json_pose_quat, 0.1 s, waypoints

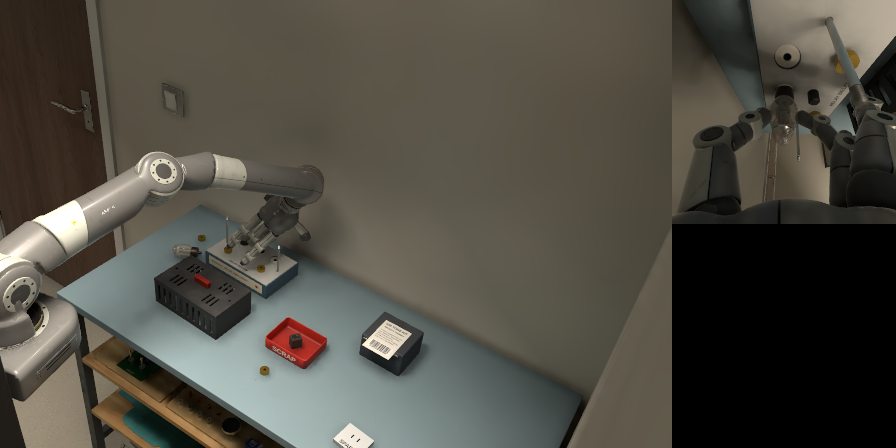R 765 -198 108, 13 49 -86, -97 25 0, 32, tips 0 -29 175, 30 95 177, 0 26 177, -30 94 176. Base. Camera -629 -861 1272, 77 25 -58, 37 -93 9
{"arm": {"position": [0.765, -0.198, 0.108], "rotation": [0.209, -0.591, 0.762, 0.161], "gripper": 0.032, "thumb": [0.000, -0.029, 0.175], "index": [0.030, 0.095, 0.177], "middle": [0.000, 0.026, 0.177], "ring": [-0.030, 0.094, 0.176]}, "base": [0.000, 0.000, 0.000]}

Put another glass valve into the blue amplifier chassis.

{"arm": {"position": [0.765, -0.198, 0.097], "rotation": [0.206, -0.591, 0.763, 0.161], "gripper": 0.018, "thumb": [0.000, -0.003, 0.164], "middle": [0.000, -0.014, 0.158]}, "base": [0.000, 0.000, -0.001]}
